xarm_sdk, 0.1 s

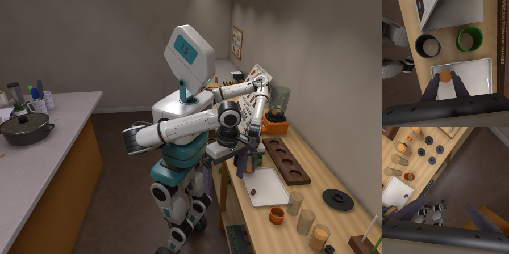R 431 -360 361, 0 0 -100, -42 -91 0, 128. L 383 114 34, 0 0 -100, 81 59 0, 38. Base. Camera 651 -913 932, -46 73 -51, 85 52 -2
right.set_servo_cartesian([430.8, -359.6, 361.0, 179.8, -0.1, -24.8])
right.set_gripper_position(850)
left.set_servo_cartesian([383.1, 114.2, 34.4, 180.0, 0.2, 125.8])
left.set_gripper_position(254)
base.move(0.0, 0.0, 0.0)

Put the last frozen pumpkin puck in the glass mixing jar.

right.set_servo_cartesian([430.3, -359.6, 361.2, 179.8, -0.1, -24.8])
left.set_servo_cartesian([383.5, 126.8, 77.4, 180.1, 0.1, 125.8])
left.set_gripper_position(234)
base.move(-0.2, 0.0, 0.0)
